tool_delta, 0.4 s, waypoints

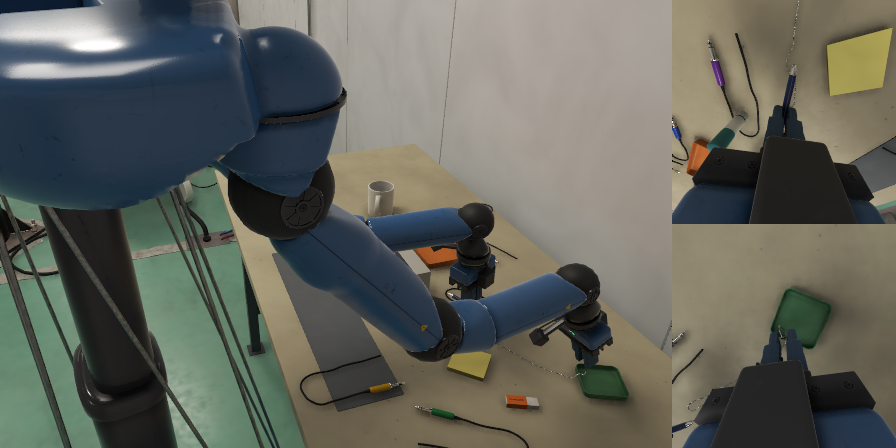R 499 789 824, 35 92 17, 42 0 -91, 12. L 299 776 978, 10 99 8, -77 13 -63, 8. Base. Camera 850, 0 50 86, 100 0 0

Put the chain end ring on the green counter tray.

R504525528500500500496 L518508544496500500492 B500500500
